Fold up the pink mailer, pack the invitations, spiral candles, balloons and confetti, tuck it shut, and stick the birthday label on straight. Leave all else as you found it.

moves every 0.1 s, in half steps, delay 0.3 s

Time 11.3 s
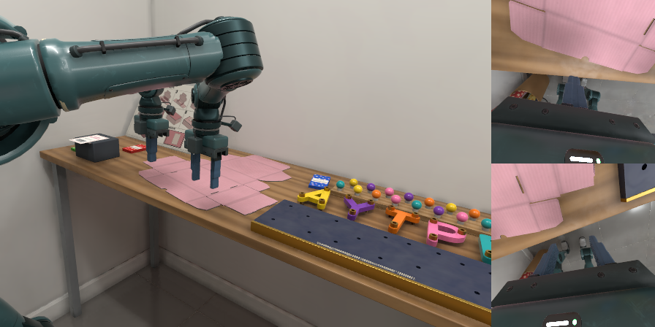C518 R478579443500600500574500433060e493501373 L435579482500600500575500433000e360524488

B509506499
B519513497
B529520496
B537525496
B543530495
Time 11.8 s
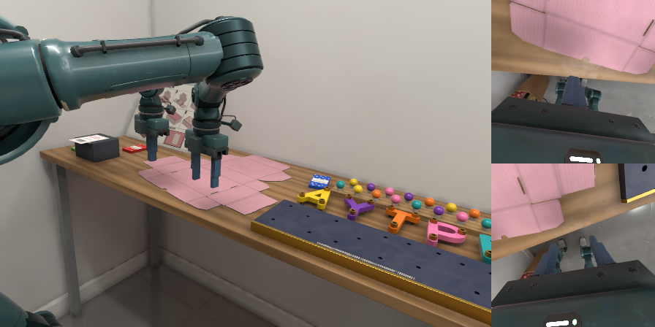C518 R478579444500600500574500433060e493501374 L435579484500600501574500433000e360524490

B548533494
B551535493
B552535493
L500500500 B551535493
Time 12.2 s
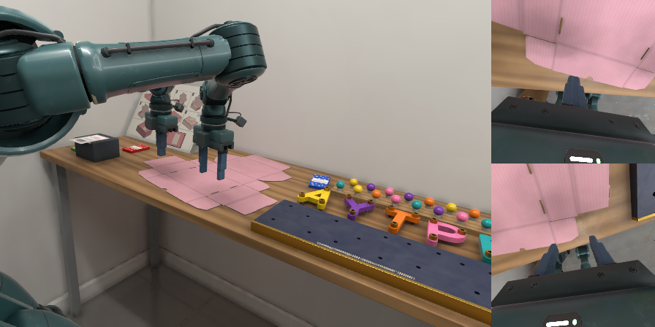C518 R482579460500600500574500432060e496501390 L439579500500600500574500432000e364525507

B549533494
B544530495
B538526496
B530521496
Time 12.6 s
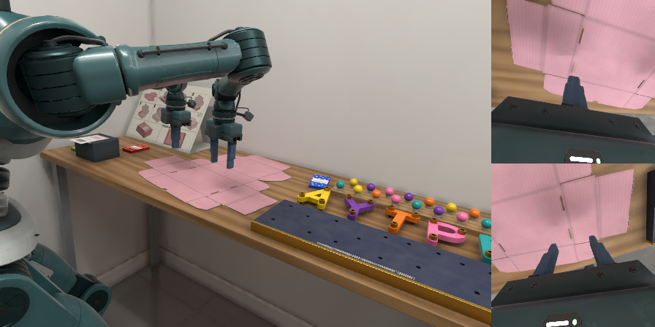C518 R487579484500600500572500431060e500501414 L445579525500600500572500431000e371525533

B522515497
B512508498
hold
hold
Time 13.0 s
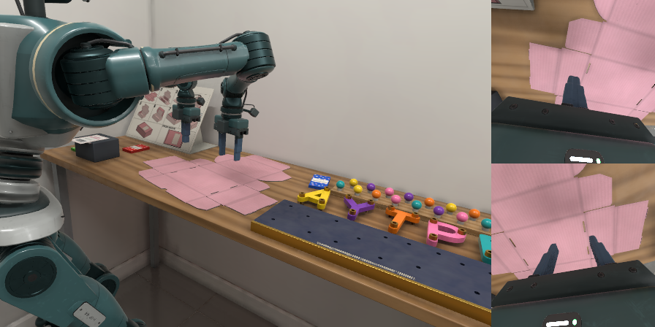C518 R491579503500600500571500430060e503501432 L450580545500600500571500430000e375524554

hold
hold
hold
hold
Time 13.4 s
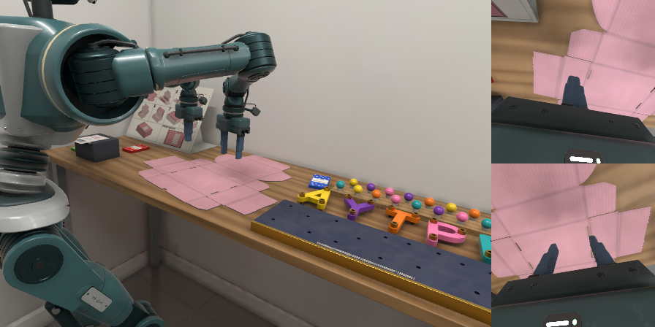C518 R492579506500600500571500430060e504501435 L451579547500600500571500430000e377525557

hold
R507516510 L502514516
R517534520 L503532534
R525550529 L507548551
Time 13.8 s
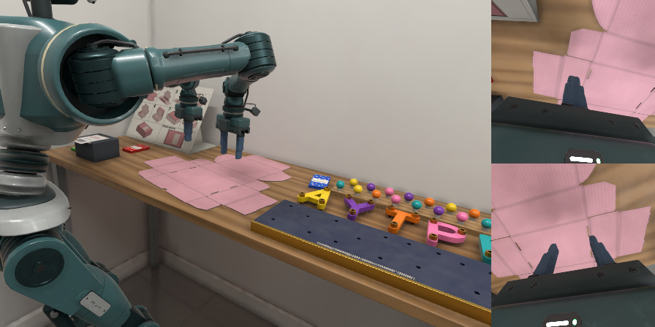C518 R492579506500600500571500430060e504501435 L451579547500600500571500430000e377524557

R530560535 L508556558
R529566533 L508564558
R525568529 L505568549
R516558518 L503562528
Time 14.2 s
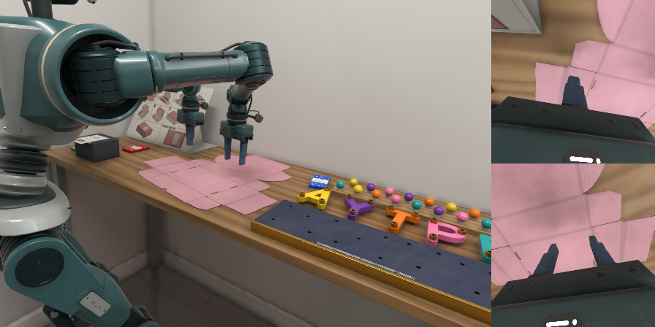C518 R496587511500600500571500430060e503506439 L452586555500600500571500430000e377527557

R506546508e489524517 L502548510
R501536501 L501534501
R500530500 L500522500
R500524497 L500512500
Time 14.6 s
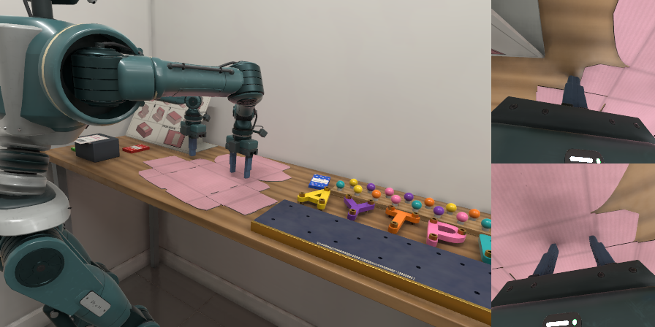C518 R501600516500600500571500429060e499517446 L453600564500600500571500430000e379533555

hold
hold
L508506494
L514504488
L515502487
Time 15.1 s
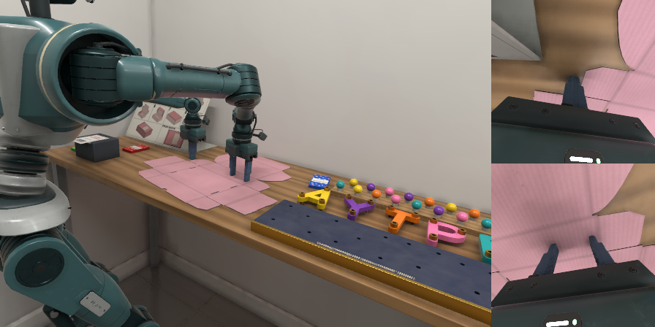C518 R501602516500600501571500429060e499518447 L453602564501600501571500430000e380535554

R499524499
L507496498
L507488498e503486503
L508478497
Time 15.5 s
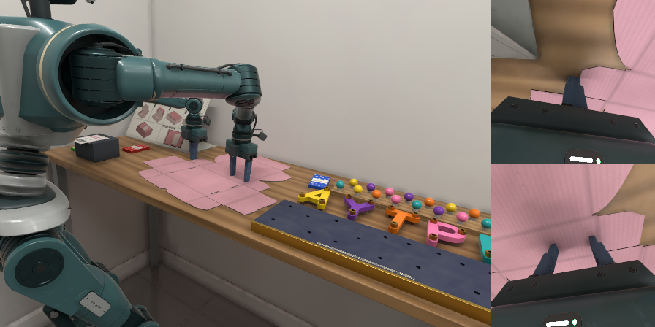C518 R501602516500600501571500429060e499518447 L455602562500600501571501430000e382535553

L510474496
L513470493
L515466490
L520466486
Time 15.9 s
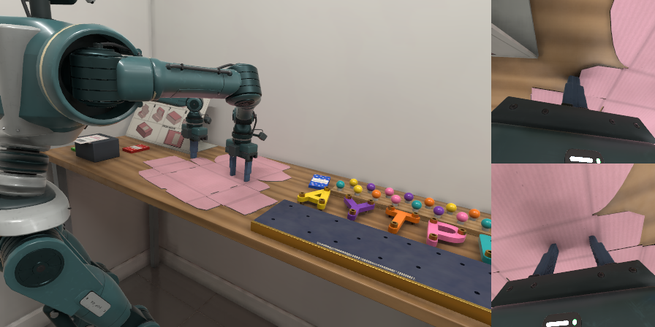C518 R501602516500600501571500429060e499518447 L455600562500600501571501430000e382533554

L520470486497502497500
L506488500491502492500
L486512517486500486500
L479534524481498482500
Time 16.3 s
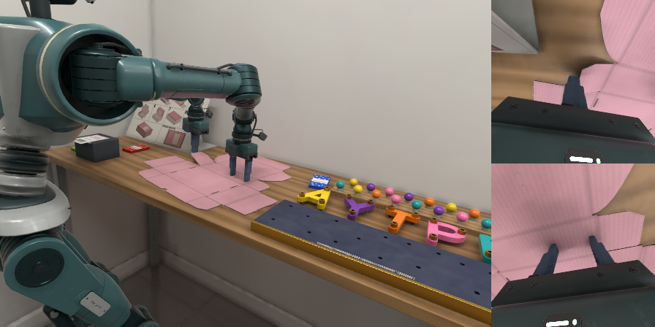C518 R501602516500600501571500429060e499518447 L456593561499600501571501430000e383530554

L486542517480500481500
L497542506481500482500
L506536500484500485500
L510522496490500490500
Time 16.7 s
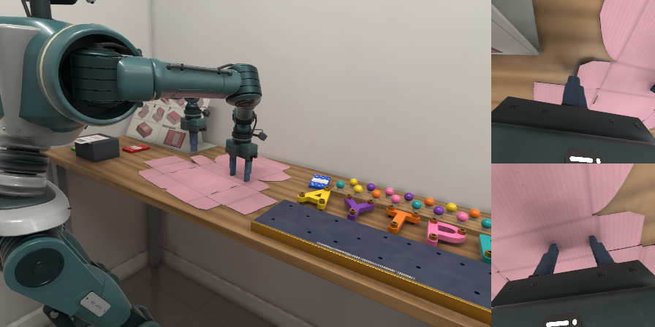C518 R501602516500600500571500429060e499518447 L455594563508599492570489430000e377533556

L511508491493500493500
L513498490490500490500
L511492491484498485500
L517480486480500481500
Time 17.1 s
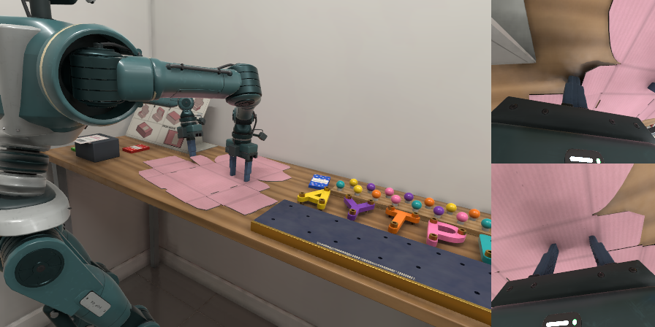C518 R501602516500600500571500429060e499518447 L455601563519596481568474432000e372538555

L527468478480500481500e490500502
L532466470487500487500
L536468465
L538474464
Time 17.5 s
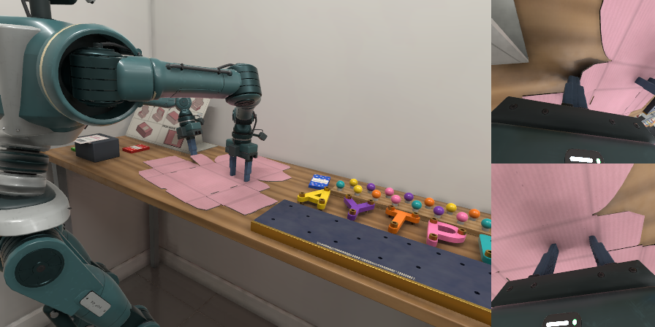C518 R501602516500600500571500429060e499518447 L456599561528592472565460435000e369540555

L540480464
L542492463
L540504464
L536514468504500507500
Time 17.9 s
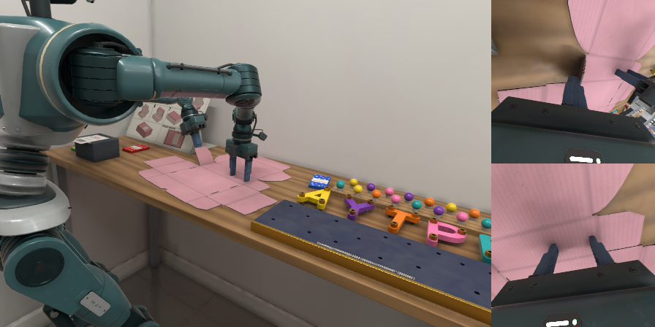C518 R501602516500600501571500429060e499518447 L463592554534588467563453438000e372538555

L532522470510500513500
L529528473517502517500
L525532477522500521500
L527534478522500524500
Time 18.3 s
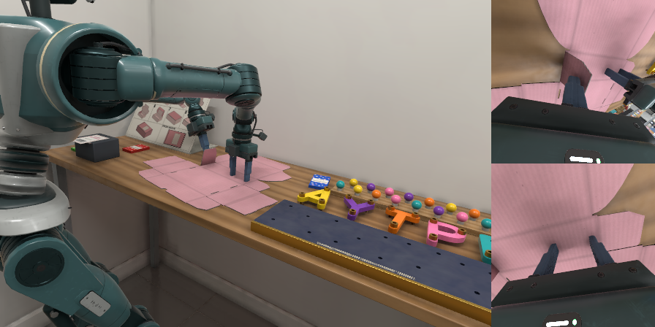C518 R501602516500600500571500429060e499518447 L471591546532589468563455437000e379539553

R500520497499500501460 L527534478520500522500e566486464
R503500494499500501460 L518530487514500514500
R510478487500500500460 L507526496
R535466467501500499460
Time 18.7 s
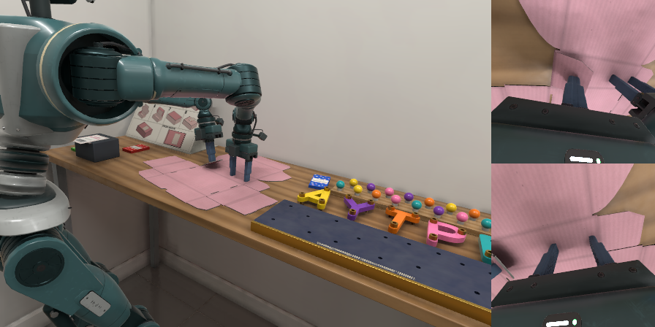C518 R501602516500600500571500429060e499518447 L476597541518597482569474432000e392537547

R560470444500500500462
R575486428e533478432
R575492425
R574500427
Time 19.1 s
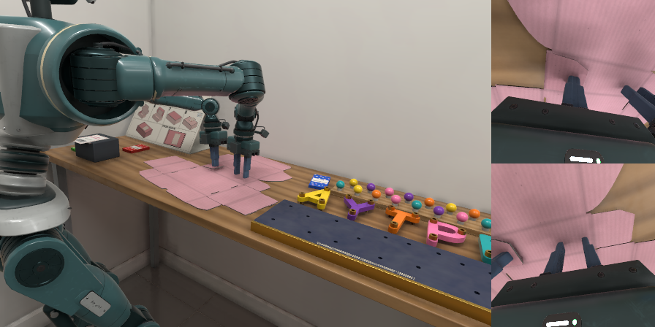C518 R503598513500600500571500430029e501515443 L479600539513598488570482431000e397536544

R568510432
R546530455
R520544483
R503540497
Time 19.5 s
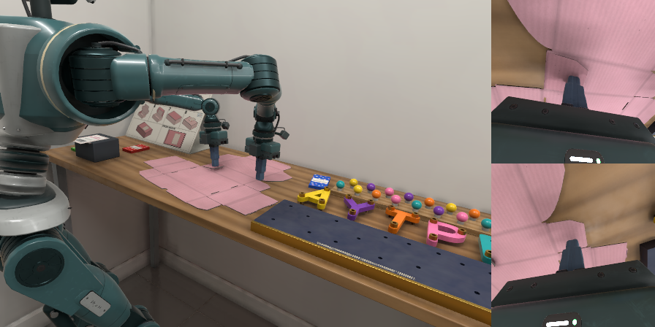C518 R519596497500600500571500429000e508513428 L479600539513598488570483431000e397536544

R500526500
R501514501
hold
hold
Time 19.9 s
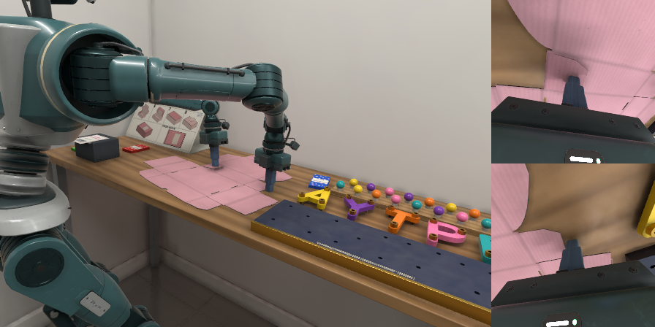C518 R525602491500600500571500430000e509517425 L479600539513598488570483431000e397536544

R496508510e496494513
R492504517500502500500e495492517
R492502520e496500513
hold
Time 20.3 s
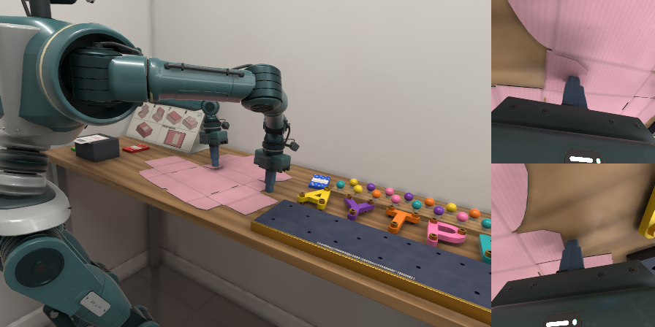C518 R525603491500600500571500429000e509517425 L479600539513598488570483431000e398536544

R497496506
R497488506
R496480507
R494474509
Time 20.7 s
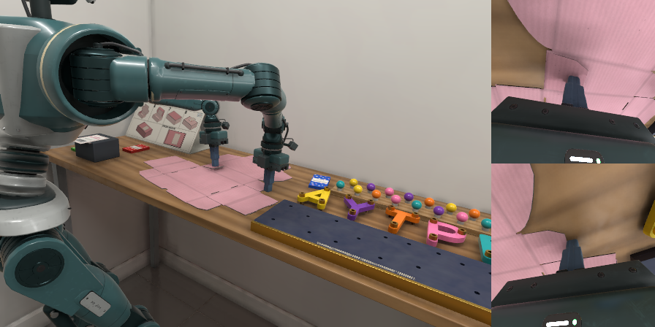C518 R524603493500600500570500429000e508517427 L479600539513598488570483431000e397536544

R493468513
R490464516
R485464519
R485470519
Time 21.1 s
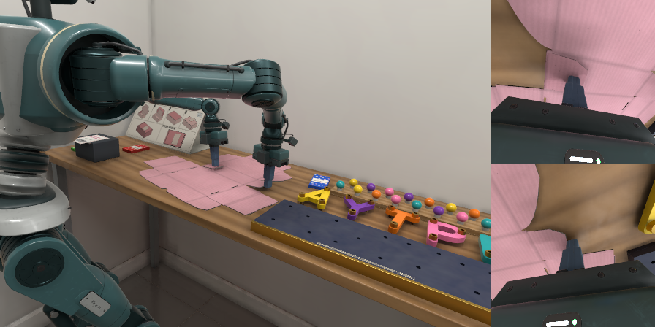C518 R523598493500600500570500429000e509515426 L479600539513598488570483431000e397536544

R500490503507500507500 L499518499
R517512486514500514500
R524534478520500519500e513526455
R518544484520500519500
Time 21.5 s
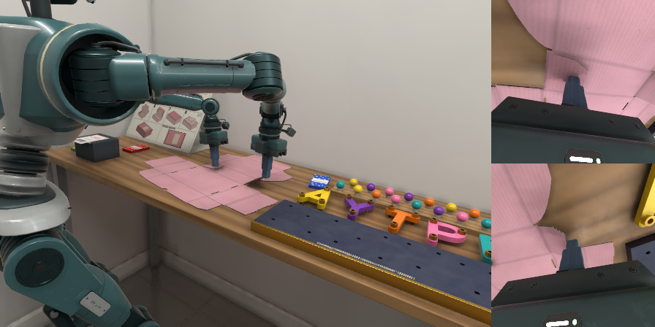C518 R521592496500600500570500429000e508511427 L479600539513598488570483431000e397536544

R507542496517500517500
R499534504514500514500
R494520509510500510500
R492508511507500507500
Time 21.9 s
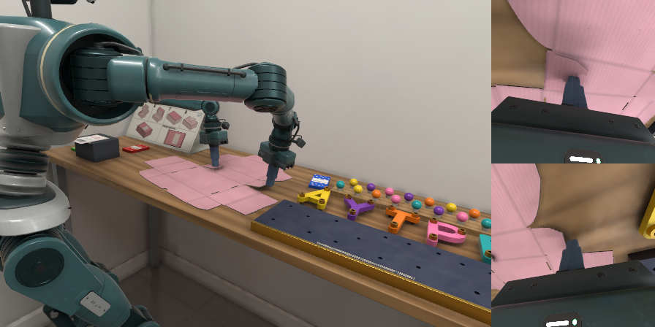C518 R525598492487598513569519430000e511516419 L479600539513598488570483431000e397536544

R492498511510500510500
R492492511517500517500
R485480516520500519500
R478470523517500520500
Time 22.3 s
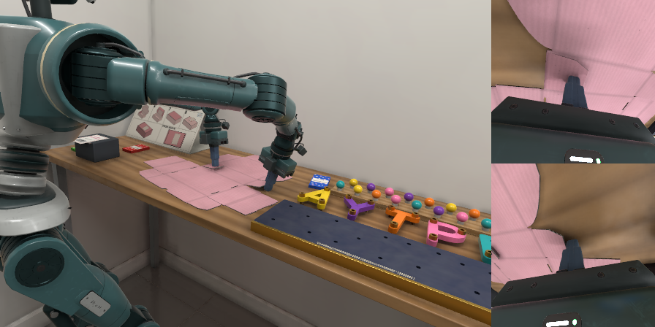C518 R523601494480596520568529432000e511521417 L479600539513598488570483431000e397536544

R469464532512500514500
R465468536
R465472539e499480518
R464482540
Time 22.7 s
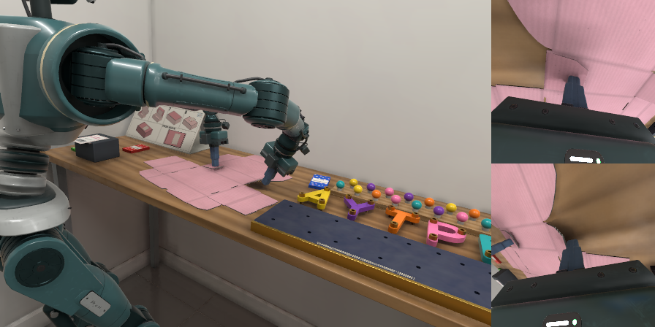C518 R520596497468589532563546437000e511524413 L479600539513599488570483431000e398536544

R463492542500500500500
R465502539
R468512536494500494500
R471520533488500489500
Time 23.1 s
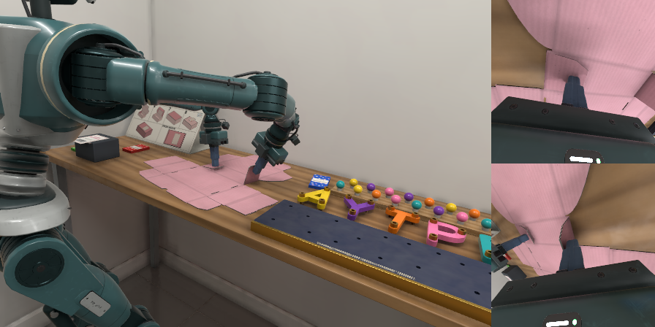C518 R512591505467588533562547437000e511521417 L479600539513598488570483431000e397536544

R474528530483500483500
R478532526478500479500e479484568
R478534526477500478500
R478530526478500479500
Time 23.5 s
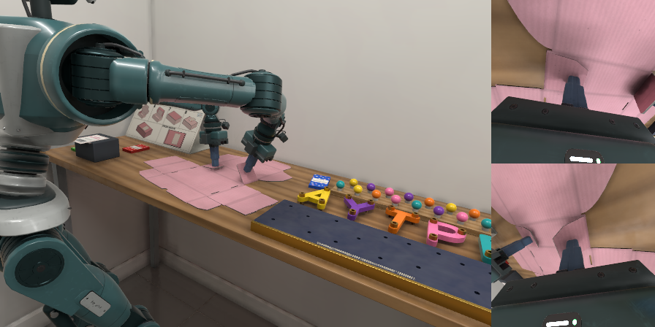C518 R506593512472592528565540435000e509520424 L479600539513598488570483431000e397536544

R485524516486500486500
R496516507
hold
R500506500500500500540
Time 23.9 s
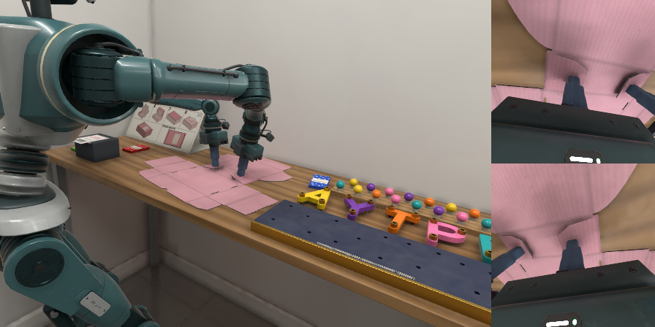C518 R501600517487598513569519430000e504518439 L479600539513598488570483431000e397536544

R491490494499500499540
R479468488497500497540
R464452474496500496540
R448454458493500496540e509444476
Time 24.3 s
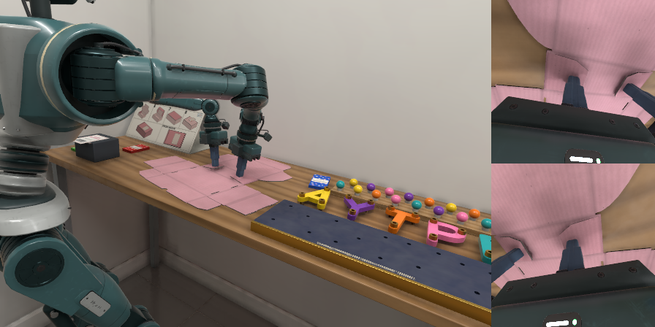C518 R500600517489599512569517430002e502518441 L479600539513598488570483431000e398536544

R441474443493500496535e509450473
R437496433493498496500e508464474
R435510429491498494500e507472476
R432510429493500493500e501474487
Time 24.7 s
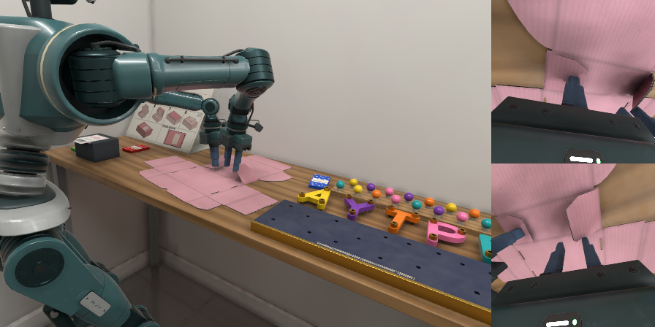C518 R491591510492599508570511429038e504510437 L479600539513598488570483431000e397536544

R434510430493500493500e500478492
R435510429493500496500e497484497
R437516430494500497500e499490499
R441522437e499498501
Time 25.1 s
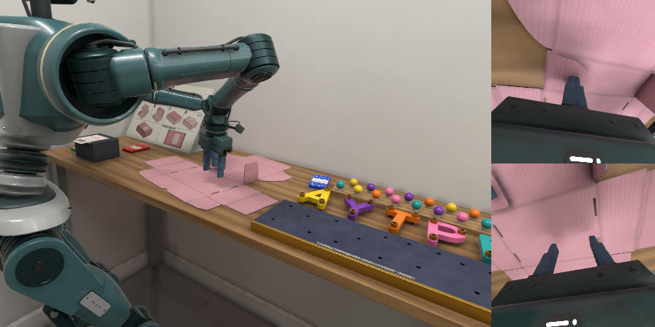C518 R477592494498600504570504429060e505502432 L479600539513598488570483431000e397536544

R460534458497500500500e499514510
R484544482e503536508 L499514499
R497542497e507546501 L496494493500500503500
R500534500e507542496 L491468486501500504500
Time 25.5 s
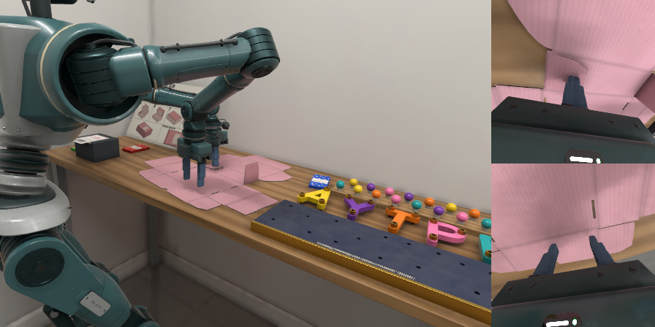C518 R465596480500600501571500429060e505500432 L479600539513598488570483431000e398536544

R500518500e501520501 L476438479504502504500
Re499510504 L454430472504502504500
L429454470506500506500
L408486472504500507500
